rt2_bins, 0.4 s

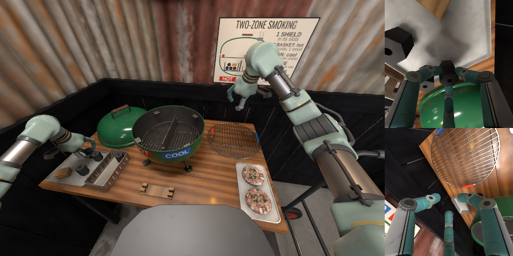R 662 -214 265, 42 0 -91, -37 91 -18, 40, tips 0 -28 146, 24 14 146, -24 14 147. L 538 542 47, 29 2 -96, 10 99 5, 29, tips 0 22 146, 20 -11 146, -20 -12 146. Base. Head 0 40. Camera 111 2 570, 76 0 -65, 0 -100 0

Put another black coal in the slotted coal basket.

0 128 128 128 128 128 128 183 128 128 128 128 128 128 128 128 128 125 119 174 129 128 145 229 128 128 128 128 128 128 128 128 128 128 128 128 128 128
